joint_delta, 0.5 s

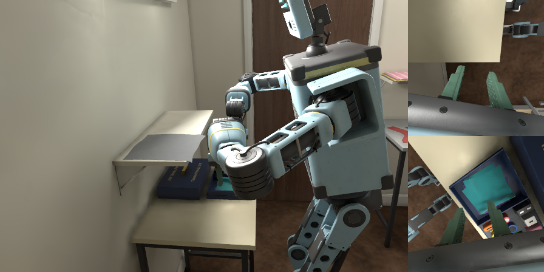R joints 91 43 -98 126 -107 76 17, 343 -132 194, 4 11 -99, 93 -36 0, 39. L joints 83 48 -83 127 -103 89 -25, 344 172 222, 0 -5 -100, -97 23 -1, 39. Torso joints 500. Base. Camera 230 1091 751, 18 -92 -35, -98 -17 -8

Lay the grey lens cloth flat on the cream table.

R596434582487657569399505 L567556590510637545560505
